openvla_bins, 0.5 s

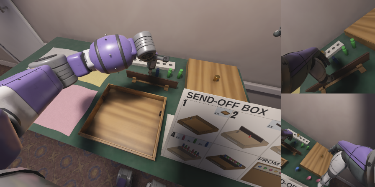R 309 -96 216, 0 57 82, 31 -78 54, 96, tips 15 -12 123, 21 106 124, 4 106 125, -13 107 122. L 59 -126 580, 0 57 82, -30 78 -55, 36, tips 15 -21 125, 21 -72 125, 4 -73 126, -12 -73 122. Base. Head 18 55. Camera 1291, 0 -57 -82

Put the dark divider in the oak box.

128 128 128 128 128 128 255 128 128 128 128 128 128 128 128 128 128 128 128 128 144 151 129 129 129 43 128 121 127 128 132 128 128 130 128 128 131 128 128 128 128 128 128
